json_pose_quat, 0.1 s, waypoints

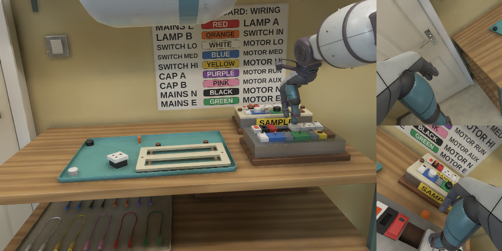R 784 -560 95, -2 -2 -100, 100 -1 -2, 35, tips 21 20 153, 22 96 155, 9 54 93. L 459 576 288, 0 0 -100, -100 0 0, 119, tips 21 14 152, 30 -130 154, 6 -130 154. Base. Camera -235 -196 396, 95 -2 -30, -3 -100 -4
{"right": {"position": [0.784, -0.560, 0.095], "rotation": [0.002, -0.709, -0.705, 0.016], "gripper": 0.035, "thumb": [0.021, 0.020, 0.153], "index": [0.022, 0.096, 0.155], "middle": [0.009, 0.054, 0.093]}, "left": {"position": [0.459, 0.576, 0.288], "rotation": [0.001, 0.707, -0.707, -0.003], "gripper": 0.119, "thumb": [0.021, 0.014, 0.152], "index": [0.030, -0.130, 0.154], "middle": [0.006, -0.130, 0.154]}, "base": [0.000, 0.000, 0.000]}

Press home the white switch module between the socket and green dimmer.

{"right": {"position": [0.785, -0.561, 0.104], "rotation": [-0.006, -0.709, -0.705, 0.009], "gripper": 0.034, "index": [0.021, 0.097, 0.155]}, "left": {"position": [0.460, 0.575, 0.291], "rotation": [0.000, 0.707, -0.707, -0.002]}}
